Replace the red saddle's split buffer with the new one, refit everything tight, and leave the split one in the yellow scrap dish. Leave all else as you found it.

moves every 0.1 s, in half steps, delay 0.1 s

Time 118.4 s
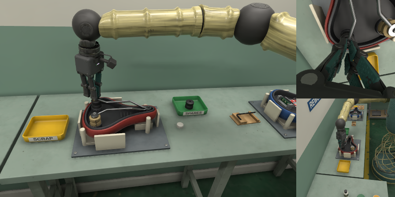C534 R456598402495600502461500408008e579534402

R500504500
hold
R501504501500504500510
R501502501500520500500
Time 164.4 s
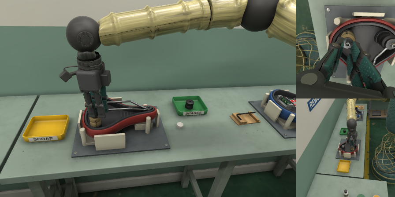C534 R466597376506600499523500597018e579524401

R494500490500600500500
R492500491500600500500
R492498494501600499500
R490500495499600499500
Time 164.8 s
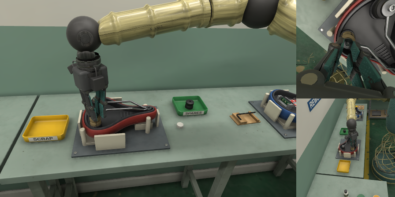C534 R465597374503600495584500554018e579522400

R489500497499600499500
R489500499501600499500
R489500499501600499500e499476493
R490500501500600500500e500478494
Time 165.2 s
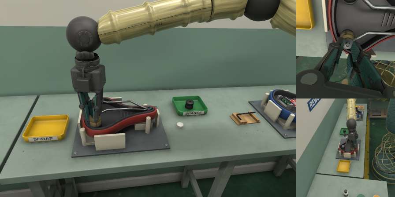C534 R462598374499600494598500480018e578516398

R491502505500598500500
R491504508500596500500
R494502505500570500500
R496500501500530500500
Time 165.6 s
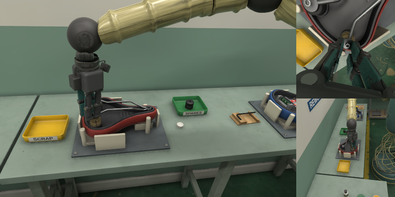C534 R460598375495600497561500420018e578510396

hold
R500500500500500500500
R500500500500500500482
R501500499500490500500
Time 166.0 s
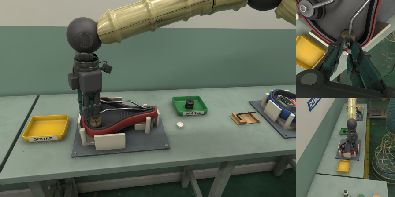C534 R460598375495600497555500416018e577509396

R503500497500474500500
R504500496500448500500
R509500495499420501500
R510500494499404501500
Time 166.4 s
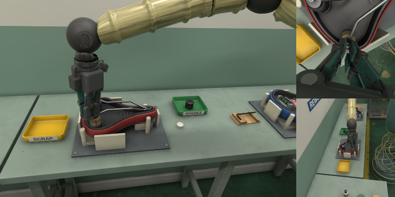C534 R460598374496600496577500436009e577511396

R512500495500400500500
R511500498500400500500
R511500501500400503500
R511500503500400503500
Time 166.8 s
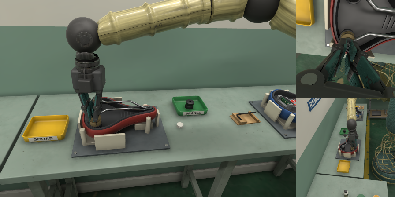C534 R463598374501600494600499507009e578518399

R511500506500400500500
R511500506500400500500
R509502508501400501500
R508502509500400503500
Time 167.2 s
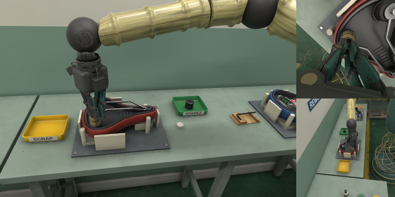C534 R465598375505600496567500574009e579522400

R504502510500400500500
R502502511500400500500
R499502511500400500500
R498502510500400500500
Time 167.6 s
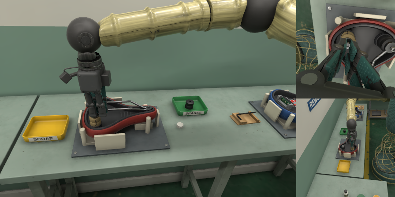C534 R466598377506600500496500600009e579525401

R495502510500400503500
R494502508500400503500e501518504
R492502509500400500500
R490500506500400500500
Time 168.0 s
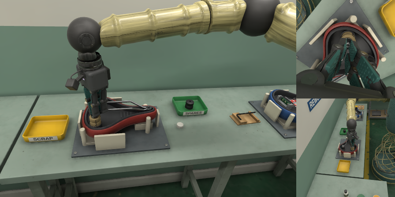C534 R465598380504600504428500569009e580528402

R489500502501400501500
R489500502501400501500
R489498499500398500500
R489498497499400501500
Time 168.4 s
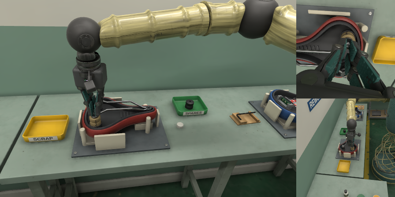C534 R463598381501600506400501500009e580530402

R489498497500400503500
R489498494500400503500
R492498491500400500500
R494498490500400500500
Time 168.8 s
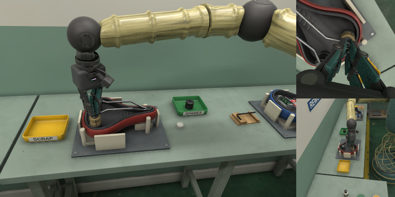C534 R460598380496600504428500430009e580532402

R495498488501402501500e503520503
R498500491500416503500
R499500496500454500500
R499500499499486499500
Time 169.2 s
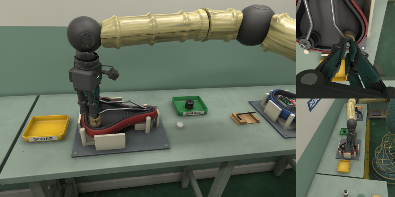C534 R459598378494600501486500401009e580535403

R500500500500498500500
hold
hold
R501500499500500500515
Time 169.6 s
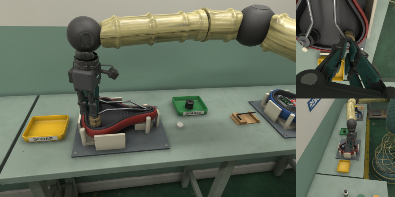C534 R459598378494600501489500401009e580536403

hold
hold
hold
hold
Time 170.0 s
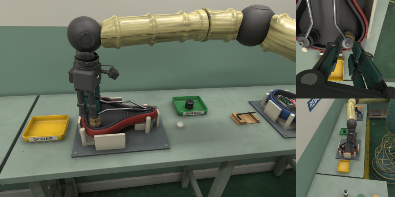C534 R459598378494600501489500401024e580536403

hold
R500496500500500500540
R500492500500502500540
R499482501500506497536
R498472504500514494500
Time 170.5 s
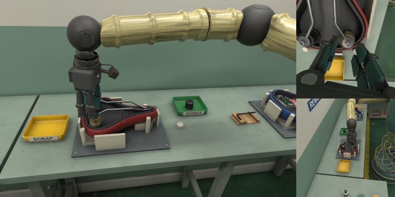C534 R459597378494600501488500401052e580535403

R498468513496538487500
R497472521493562480500
R498480528489582475500
R501486534482594473500
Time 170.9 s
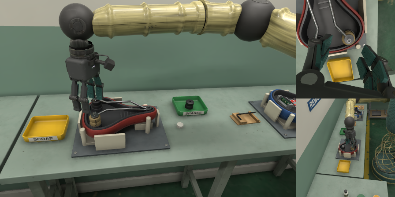C534 R459591380503600498461499408066e576531400

R509488540476600476500
R515490541473602481500
R523492538470600487500
R529492536466600492500
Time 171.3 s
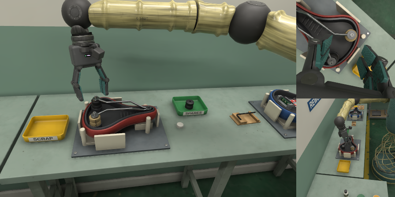C534 R461588388510596475408499461066e575534399

R535494530467602500500
R540496524467600505500
R545496514471596512500
R545498505474592515500
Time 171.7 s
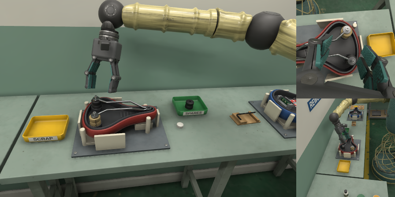C534 R468587395482587454407500536066e598542411

R537498496479580519500
R529502490485568519500
R525504486489562518500
R521512484492556518500
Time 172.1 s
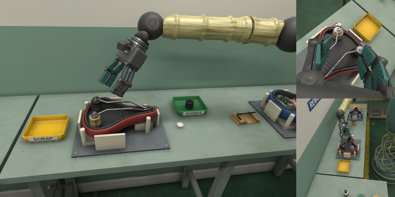C534 R476587395445575464446500584066e628544419

R514526482495544515500e548472503
R507536483495536512500e528496502
R498544489497526508500e506518500
R491550490498512504500
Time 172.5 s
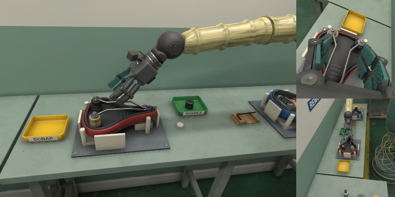C534 R479592392427566485480500598066e639539420

R489540494499504501500
R490524498
R496512498
hold
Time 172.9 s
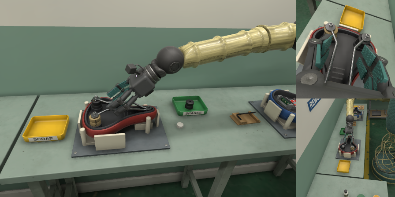C534 R477601391425565488485501599066e637544420

R500500500
R497498500
R499498499501500501460
R500500500501500501460
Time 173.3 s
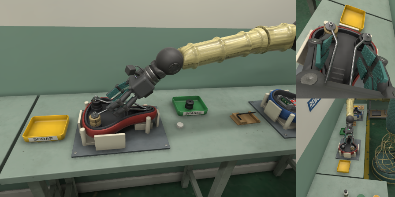C534 R477601391425565488485500599066e636544420

R501500501500500500460
R500500500500500500490
R500500500500500500490
R500500500500500500490
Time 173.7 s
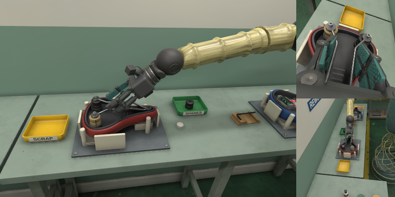C534 R477601391424564489485500599048e637544420

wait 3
R500496500
R500494500
R499492499
R499492499
R500494500
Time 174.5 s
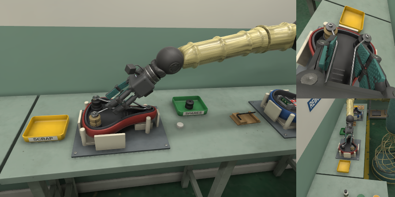C534 R477600391424564489485500599048e637544420

R500494500
R501492499
R501490499
hold
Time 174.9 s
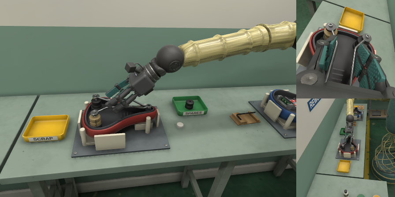C534 R477599391424564489485500599048e637543420

hold
hold
R499488499
R500474500
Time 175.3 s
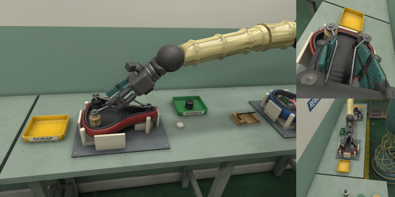C534 R477598391424564489485500599048e637542420

R504458499
R516446499499500499500
R543452500
R574466499e571486498
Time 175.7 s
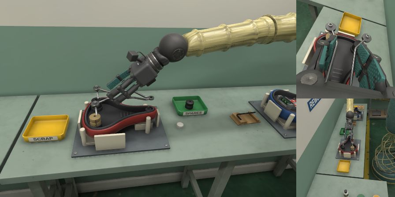C534 R479589391425565489486500599048e639537419

R601486499
R619502498499498501500
R626510497500498503500
R628512496500500503500e633514475
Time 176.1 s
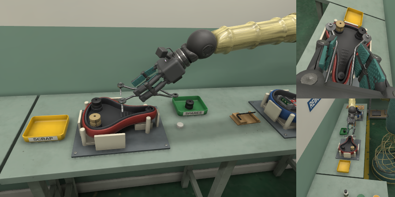C534 R502587391424564489485500599048e660535418

R628514499499500501500e635520468
R628514499499500501500e637518458
R626514497e635514450
R628514496499498501500e635518438
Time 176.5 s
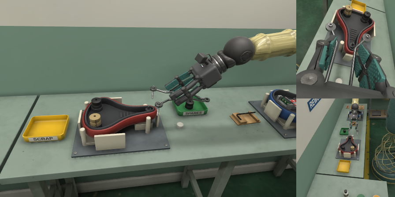C534 R531589390422562489486500599048e690538411

R628512499499498501500e632518428
R623516497499500501500
R613526498500500503500
R598542499
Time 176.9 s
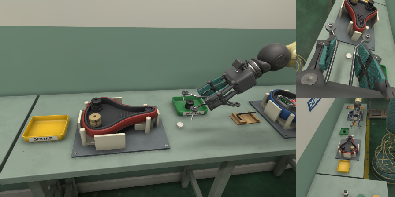C534 R561594390421560489486500599048e726544391

R568570501
R541592501
R521594503
R513580502e502534496
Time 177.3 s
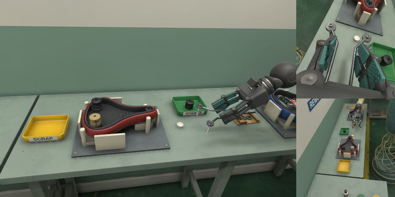C534 R572609390421560488485500599048e734549384

R511556501e503528495
R514534501
R515516502500500497500
R518508502500500494500
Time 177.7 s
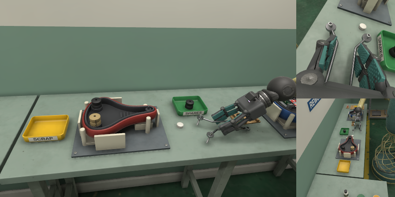C534 R575620390421561488485501599048e735555382

R513504502
R508502500
hold
R503502500
